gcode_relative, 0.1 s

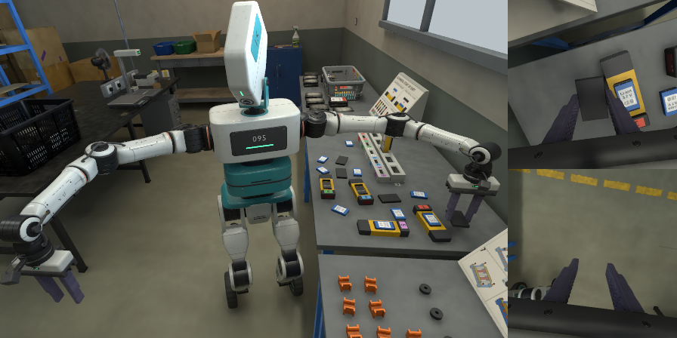R 479 -612 920, 0 0 -100, -26 -96 0, 51. L 407 655 886, 0 1 -100, -40 -92 -1, 48. Base. Camera 1026 -138 1595, -84 11 -53, 16 98 -6

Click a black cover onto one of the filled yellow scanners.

T2 G91 G1 X-11.7 Y-14.8 Z-0.2 A-0.2 B-0.4 C3.2 S38.3
